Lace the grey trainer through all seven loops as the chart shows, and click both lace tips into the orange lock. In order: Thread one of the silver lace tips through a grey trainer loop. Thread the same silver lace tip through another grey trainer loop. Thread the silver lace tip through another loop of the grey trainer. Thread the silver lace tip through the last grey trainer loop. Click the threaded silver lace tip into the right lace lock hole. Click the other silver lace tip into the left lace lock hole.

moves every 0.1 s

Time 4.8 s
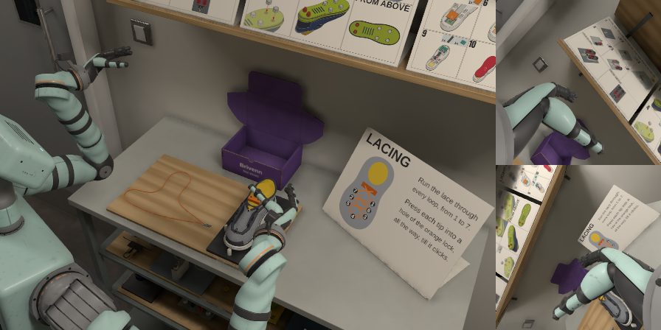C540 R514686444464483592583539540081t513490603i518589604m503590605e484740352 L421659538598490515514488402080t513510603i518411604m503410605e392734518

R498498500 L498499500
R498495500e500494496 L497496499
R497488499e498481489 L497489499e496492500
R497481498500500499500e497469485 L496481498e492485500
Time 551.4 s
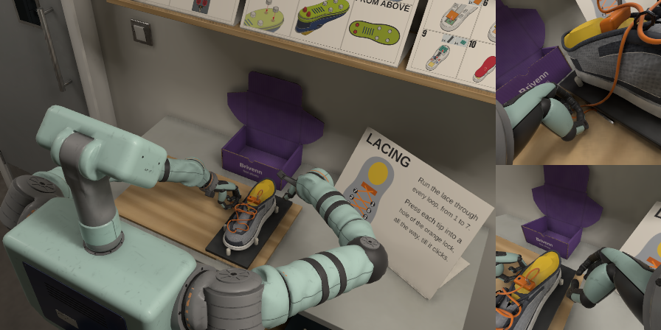C540 R528749505448584518547510588003t515528591i515551592m505536562e558697405 L488785526520595476424500435000t515467590i516458592m506464559e400715492

L492496499t503483490
L489496500t502487492i503512490m500500497
L488496500t501491495i502508494
L489497500m500500497
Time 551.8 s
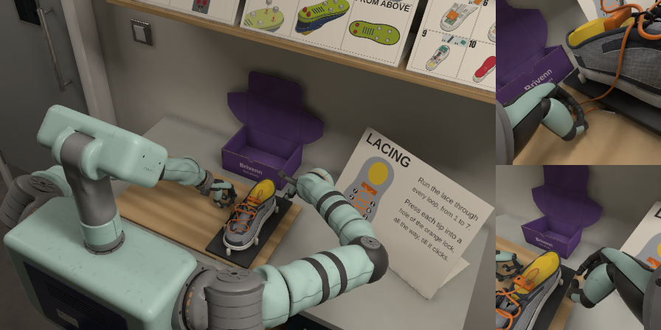C540 R528749505448584518547510588003t515528591i515551592m505536562e559697405 L484784527520595477424500435000t515467591i516458592m506464556e396714493

L494498499
Lm500499498
hold
Lm500499499
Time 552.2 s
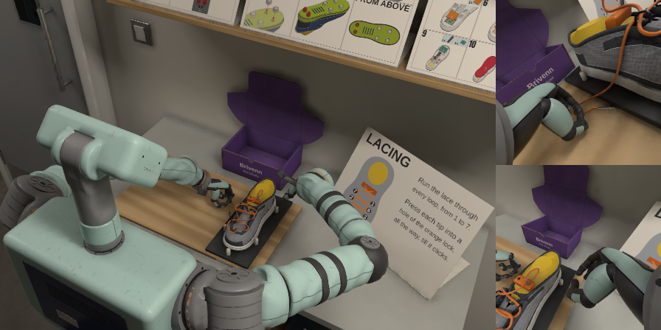C540 R528750505448584518547510588003t515528591i515551592m505536562e559697405 L482784527520595476424500435000t515467591i516458592m506463554e395714493

hold
hold
L493499498500494500500
L487499497500488500500
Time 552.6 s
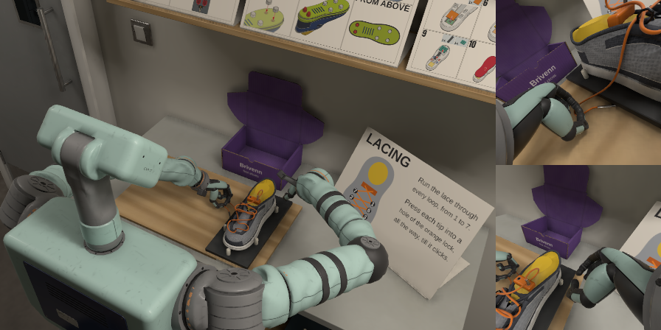C540 R528750505448583518547510588003t515528591i515551592m505536562e559697405 L481784527521595477426500432000t515467591i516458592m506462553e393713493

L485498496500486500500i502509493
L485498496500485500500
L485499496500485500500t501489494i502511492
L486499496500486500500t502487493i503512491
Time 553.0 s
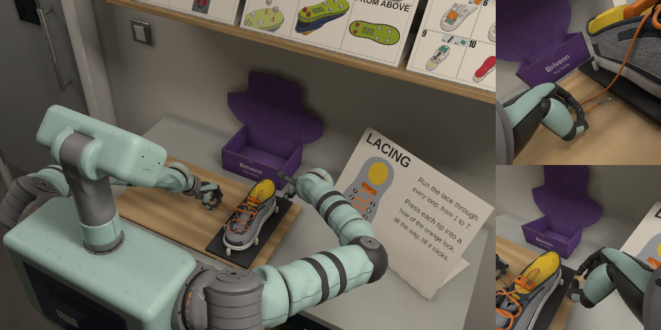C540 R528749505448584518547510588003t515528591i515551592m505536562e559697405 L474784526526595483445500416000t515467591i516458592m506462553e385716491

L487499497500487500500t502486491i503513489
L488499498500488500500t502484490i503515488
L493499498500493500500t503483489i504516487
Lt502485491i503514489
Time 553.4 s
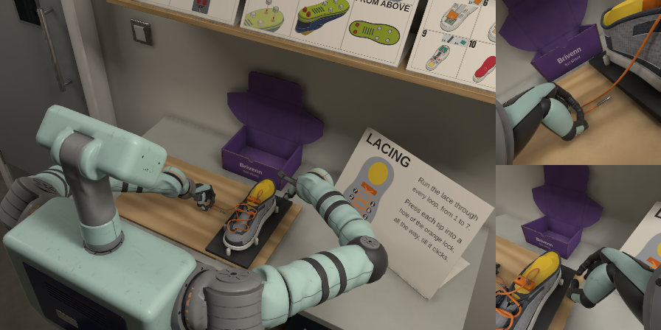C540 R528749505448584518547510588003t515528591i515551592m505536562e558697405 L470784525528595487457500410000t515467591i516458592m506462553e380720488

L500499499t501489493i502509492m500500502
Lt500498497i500499497m500502504
Lt500504499i499492499m500501507
Lt500506500i499492500m499499506
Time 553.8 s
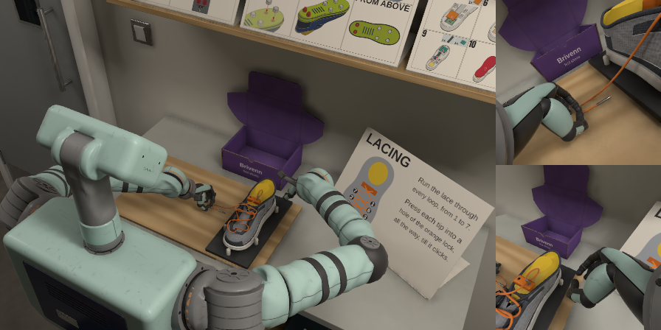C540 R528750505448584518547510588003t515528591i515551592m505536562e558697405 L470784525528595487457500410000t515468589i516454591m506464558e380720488

Li499492501m499499505
Lt500503501i500497501m500500502
Lm500500501
L500497499m500500501
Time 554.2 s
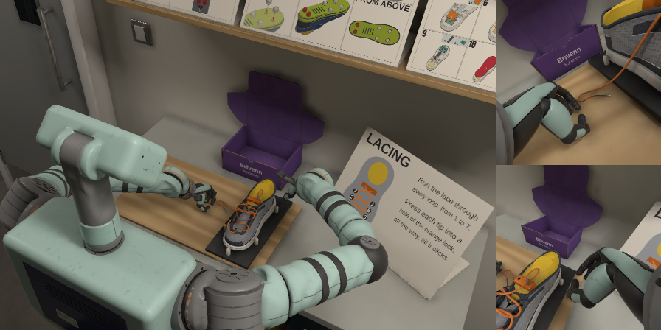C540 R528749505448584518547510588003t515528591i515551592m505536562e558697405 L470784525528595487457500410004t515472590i515449592m505463561e380720488

L500493499
L500488499
L501486499500501499500
L502488499499502498500
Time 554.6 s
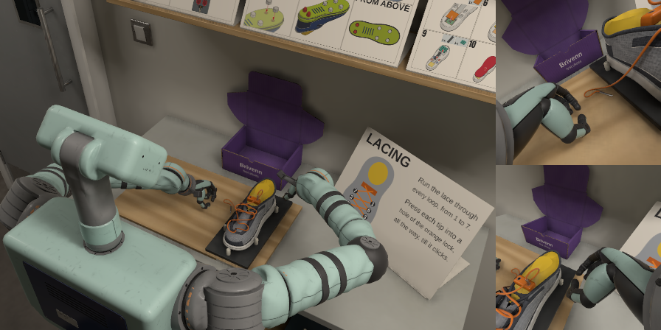C540 R528749505448584518547510588003t515528591i515551592m505536562e558697405 L471780525529595486456500410004t515472591i515449592m505463562e379719489

L504490499499503498500
L504492500499503498500
hold
L500498499500501500500
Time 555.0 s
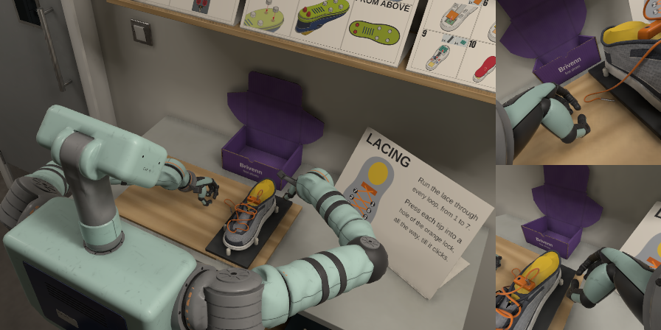C540 R528750505448584518547510588003t515528591i515551592m505536562e558697405 L472778526530594484453500411004t515472591i515449592m505463562e379717490

hold
hold
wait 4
L500499498
hold
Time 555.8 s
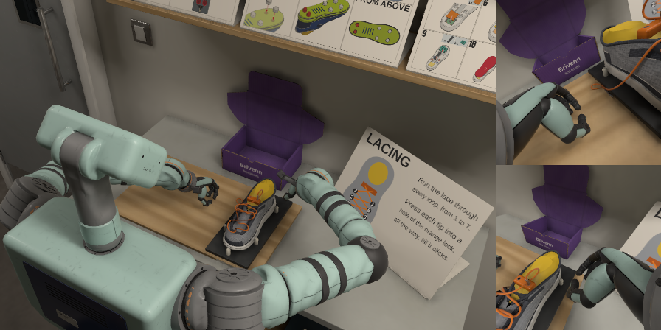C540 R528749505448584518547510588003t515528591i515551592m505536562e558697405 L472778525530594484453500412004t515472591i515449592m505463562e379717490

hold
hold
L507500502500504500500t500499500
L516501505501507500500
L522502507501510501500
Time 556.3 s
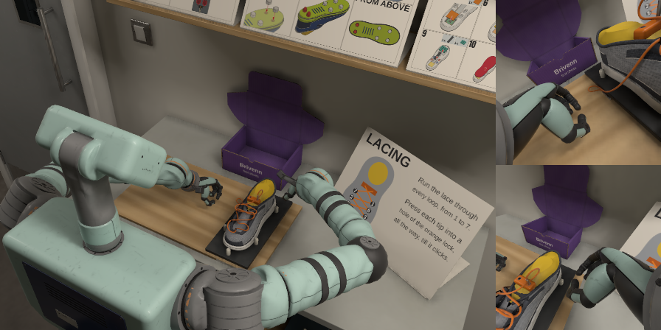C540 R528749505448584518547510588003t515528591i515551592m505536562e558697405 L476778527529594483448500414003t515472591i515449592m505463562e383716491

L525502508501511502500
L526502508501511501500
L525502508501511501500
L520502507501508500500
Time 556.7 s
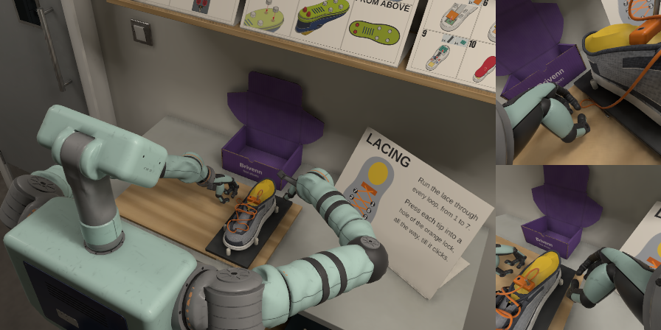C540 R528750505448584518547510588003t515528591i515551592m505536562e559697405 L486780530524595479436500423003t515472590i515449592m505463562e399713493

L514503504501505500500
L508505502
L502507500501501500500
L499507499
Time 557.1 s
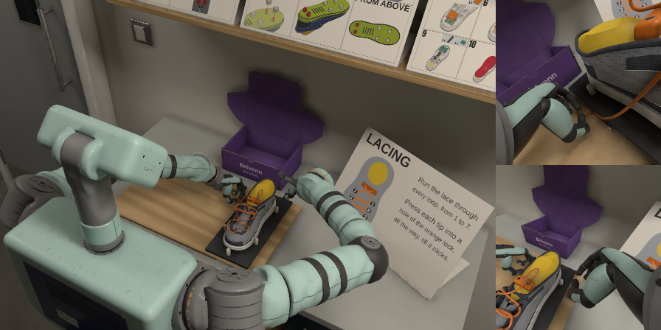C540 R528749505448584518547510588003t515528591i515551592m505536562e559697405 L491784532522595478430500428003t515472590i515449592m505463562e406715491

L498505498
hold
Li499501500
hold
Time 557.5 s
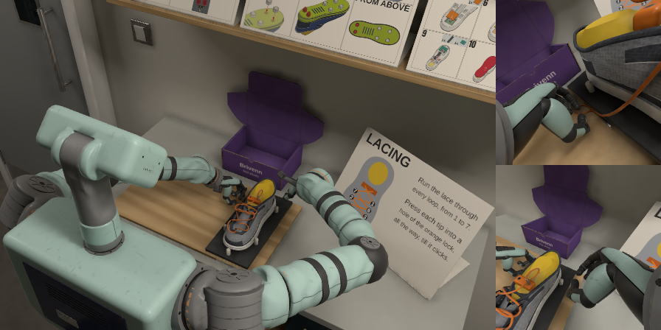C540 R528749505448584518547510588003t515528591i515551592m505536562e558697405 L491785532523595479430501428003t515472591i515449591m505463562e406715490

Lt500496500i500505500
hold
Lt500496500i500499501
Lt500497500
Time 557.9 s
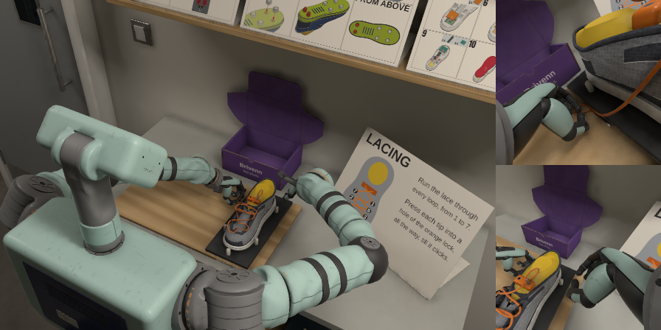C540 R528749505448583518547510588003t515528591i515551592m505536562e558697405 L491785532523595478430500428000t515469590i515452592m505463562e406715490

Lt500497500
Lt499497500
Lt499497500
Lt499497500
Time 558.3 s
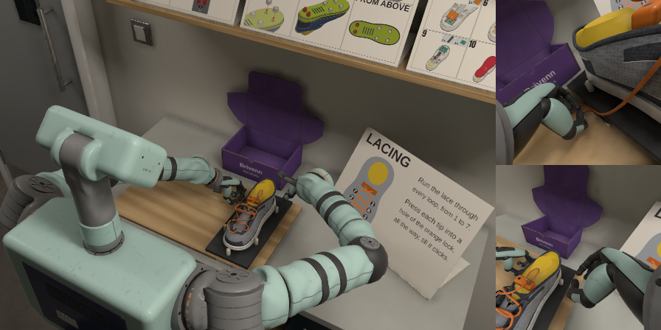C540 R528749505448584518547510588003t515528591i515551592m505536562e558697405 L491785532523595478430500428000t515465590i515450592m505463562e406716490

L499500499t500497500
Lt500497500
Lt500497500
Lt500497500
